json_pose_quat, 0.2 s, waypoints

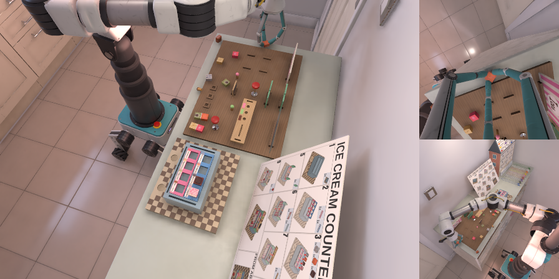R 545 232 878, 0 0 -100, 66 -75 0, 17, tips 0 -12 198, 15 6 199, -16 7 199. Base. Camera 695 -618 1615, -22 43 -88, 92 39 -4
{"arm": {"position": [0.545, 0.232, 0.878], "rotation": [0.002, 0.936, 0.353, 0.000], "gripper": 0.017, "thumb": [0.000, -0.012, 0.198], "index": [0.015, 0.006, 0.199], "middle": [-0.016, 0.007, 0.199]}, "base": [0.000, 0.000, 0.000]}

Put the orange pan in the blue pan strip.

{"arm": {"position": [0.544, 0.232, 0.884], "gripper": 0.002, "thumb": [0.000, -0.010, 0.197], "index": [0.006, 0.003, 0.196], "middle": [-0.007, 0.004, 0.196]}}
